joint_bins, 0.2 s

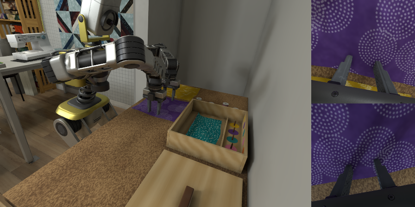R joints 108 -4 -113 103 -76 63 14, 310 73 815, 0 0 -100, 100 -7 0, 43. L joints 83 73 -92 131 83 -85 -36, 322 270 817, 0 1 -100, -100 7 0, 44. Torso joints 311. Base. Camera 610 -636 1241, -34 83 -44, 91 40 5

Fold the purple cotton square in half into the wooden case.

127 128 127 128 127 127 128 99 128 128 128 128 128 128 128 102 128 128 128 128
